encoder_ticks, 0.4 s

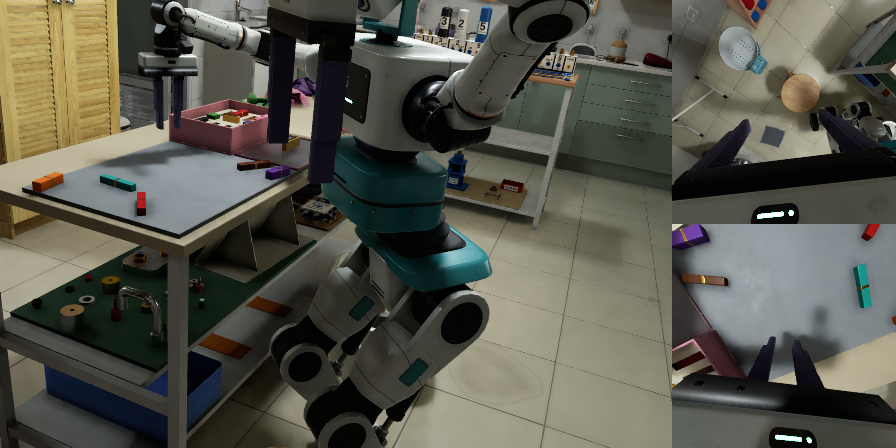R joints 79 78 -64 102 -89 106 -77, 403 -446 114, -1 0 -100, 98 18 -1, 32. L joints -13 132 22 75 129 -103 2, 405 472 324, 0 0 -100, 0 -100 0, 128. Torso joints 256. Base. Camera 629 1069 508, -39 -84 -38, -92 38 10
2943,2938,1323,3206,1034,3251,1168,32,1900,3546,2296,2898,3511,873,2075,128,256,0,0,2048

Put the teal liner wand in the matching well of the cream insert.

3013,2751,1255,3124,1010,3251,1102,32,1898,3551,2299,2888,3515,867,2071,128,251,0,0,2048
